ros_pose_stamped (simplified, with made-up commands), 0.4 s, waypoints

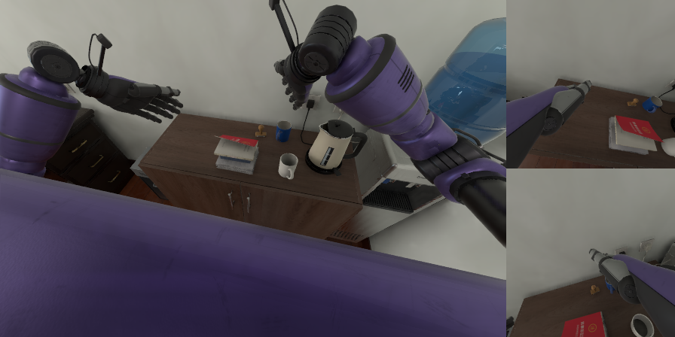R 709 130 332, 10 71 -70, 87 -40 -28, 54, tips 98 182 130, 47 255 166, 8 269 179, -31 254 170, -69 214 151. L 602 449 242, -6 -68 -73, -86 -34 38, 52, tips 97 -182 130, 47 -251 170, 8 -269 178, -31 -253 170, -70 -215 149. Camera 121 17 682, 59 13 -80, 22 -98 0
right_pose: {position: {x: 0.7094, y: 0.1302, z: 0.3320}, orientation: {x: -0.802, y: -0.453, z: -0.236, w: 0.310}}
right_gripper: {position: 0.0538}
right_thumb: {thumb_x: 0.0981, thumb_y: 0.1816, thumb_z: 0.1303}
right_index: {index_x: 0.0469, index_y: 0.2546, index_z: 0.1658}
right_middle: {middle_x: 0.0077, middle_y: 0.2687, middle_z: 0.1785}
right_ring: {ring_x: -0.0309, ring_y: 0.2538, ring_z: 0.1704}
right_little: {little_x: -0.0694, little_y: 0.2139, little_z: 0.1511}
left_pose: {position: {x: 0.6024, y: 0.4489, z: 0.2419}, orientation: {x: 0.803, y: -0.469, z: 0.159, w: 0.332}}
left_gripper: {position: 0.0520}
left_thumb: {thumb_x: 0.0971, thumb_y: -0.1816, thumb_z: 0.1297}
left_index: {index_x: 0.0469, index_y: -0.2510, index_z: 0.1695}
left_middle: {middle_x: 0.0076, middle_y: -0.2686, middle_z: 0.1782}
left_ring: {ring_x: -0.0307, ring_y: -0.2533, ring_z: 0.1701}
left_little: {little_x: -0.0702, little_y: -0.2150, little_z: 0.1487}

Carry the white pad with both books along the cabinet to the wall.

right_pose: {position: {x: 0.6898, y: 0.1458, z: 0.3157}, orientation: {x: -0.796, y: -0.352, z: -0.278, w: 0.407}}
right_thumb: {thumb_x: 0.0969, thumb_y: 0.1821, thumb_z: 0.1293}
right_index: {index_x: 0.0468, index_y: 0.2548, index_z: 0.1657}
right_middle: {middle_x: 0.0076, middle_y: 0.2683, middle_z: 0.1792}
right_ring: {ring_x: -0.0308, ring_y: 0.2534, ring_z: 0.1700}
right_little: {little_x: -0.0706, little_y: 0.2173, little_z: 0.1467}
left_pose: {position: {x: 0.6060, y: 0.3899, z: 0.2367}, orientation: {x: 0.799, y: -0.373, z: 0.206, w: 0.425}}
left_gripper: {position: 0.0526}
left_thumb: {thumb_x: 0.0972, thumb_y: -0.1817, thumb_z: 0.1296}
left_index: {index_x: 0.0470, index_y: -0.2514, index_z: 0.1697}
left_middle: {middle_x: 0.0076, middle_y: -0.2688, middle_z: 0.1781}
left_ring: {ring_x: -0.0308, ring_y: -0.2535, ring_z: 0.1700}
